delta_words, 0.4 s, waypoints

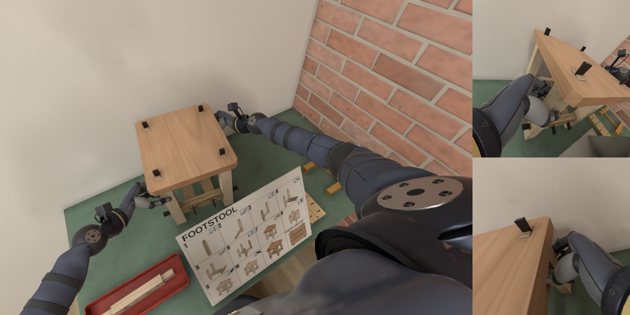R -113 606 604, -80 58 -15, -18 0 98, 31, tips 14 24 124, 20 68 126, 3 71 125, -13 68 121, -28 67 109. L -218 606 335, 83 43 35, 38 0 -92, 30, tips 15 -23 124, 21 -68 126, 4 -68 125, -12 -68 122, -28 -64 109. Base. Head -32 52. Camera 833, 0 79 61, 100 0 0

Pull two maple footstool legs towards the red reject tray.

R right 2 up 4 near 2 tipaway 0 close 14t507532488i500480493m500491497r501495500l500500500 L up 3 near 3 tipaway 0 close 15t509465486i500520494m500511497r501505499 B500500504
